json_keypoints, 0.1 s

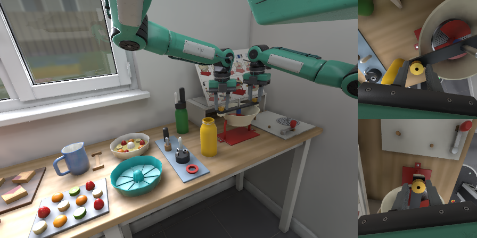R 560 -255 177, 0 0 -100, -89 -45 0, 35. L 525 -55 178, 0 0 -100, -40 -92 0, 35. Base. Camera -125 306 440, 90 -22 -39, -27 -96 -8
{"right": {"points": [560.3, -254.2, 297.0, 584.6, -242.2, 176.9, 535.6, -267.2, 177.1]}, "left": {"points": [525.0, -55.0, 297.9, 514.0, -79.7, 177.8, 536.0, -29.4, 178.0]}, "base": [0.0, 0.0, 0.000]}

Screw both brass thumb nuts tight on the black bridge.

{"right": {"points": [559.3, -255.1, 296.8, 575.8, -229.3, 176.7, 542.6, -281.6, 176.9]}, "left": {"points": [525.6, -56.0, 297.9, 528.9, -86.2, 177.7, 521.5, -24.7, 178.0]}, "base": [-0.2, 0.1, 0.000]}
